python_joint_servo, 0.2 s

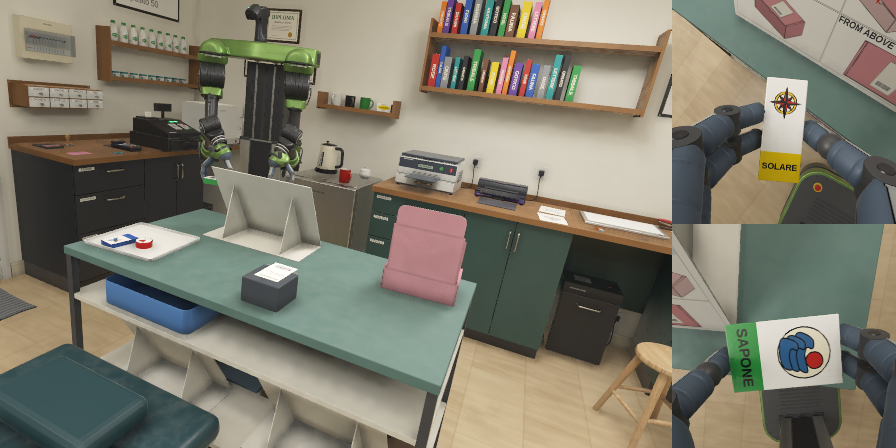R joints -28 8 117 27 -89 120, 494 35 1039, 31 0 -95, 0 -100 0, 75, tips 0 -45 145, 12 46 147, -12 46 146. L joints 17 -15 140 27 -98 91, 419 309 1044, 37 36 -85, 36 -91 -23, 25, tips 0 21 145, 12 -22 146, -12 -22 147. Torso joints 714. Base. Camera 2100 880 1439, -94 -18 -29, -22 97 12
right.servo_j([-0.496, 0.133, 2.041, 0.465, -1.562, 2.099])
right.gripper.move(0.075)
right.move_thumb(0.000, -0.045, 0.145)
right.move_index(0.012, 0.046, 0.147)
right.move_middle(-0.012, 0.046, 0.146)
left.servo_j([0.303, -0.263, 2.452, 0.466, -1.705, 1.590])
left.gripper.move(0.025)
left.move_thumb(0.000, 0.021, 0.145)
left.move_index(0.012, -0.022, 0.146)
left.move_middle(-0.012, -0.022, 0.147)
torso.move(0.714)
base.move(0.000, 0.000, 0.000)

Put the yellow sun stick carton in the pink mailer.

right.servo_j([-0.494, 0.133, 2.042, 0.467, -1.563, 2.098])
right.gripper.move(0.060)
right.move_thumb(0.000, -0.029, 0.143)
right.move_index(0.012, 0.032, 0.146)
right.move_middle(-0.012, 0.031, 0.145)
left.servo_j([0.298, -0.263, 2.452, 0.463, -1.704, 1.594])
left.gripper.move(0.010)
left.move_thumb(0.000, 0.012, 0.143)
left.move_index(0.012, -0.014, 0.144)
left.move_middle(-0.012, -0.013, 0.144)
base.move(-0.014, 0.051, -0.015)
